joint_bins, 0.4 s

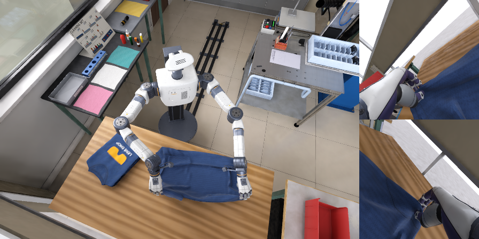R joints 98 38 -96 73 67 -60 48, 744 -246 112, 8 -1 -100, 99 -9 8, 1, tips 16 43 122, 21 59 125, 4 59 124, -13 55 122, -28 57 109. L joints 86 23 -96 39 63 -21 28, 883 255 70, 47 3 -88, -87 14 -47, 1, tips 16 -42 122, 21 -59 125, 3 -58 125, -13 -54 122, -27 -55 109. Torso joints 553. Base. Camera 930 -147 1333, -47 9 -88, 19 98 -1

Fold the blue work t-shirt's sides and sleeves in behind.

135 137 128 156 119 116 147 0 128 128 128 128 128 128 128 128 128 128 128 128 128 128 128 130 130 129 130 143 121 112 0 128 128 128 128 128 128 128 128 128 128 128 128 128 128 128 128 128 128 128
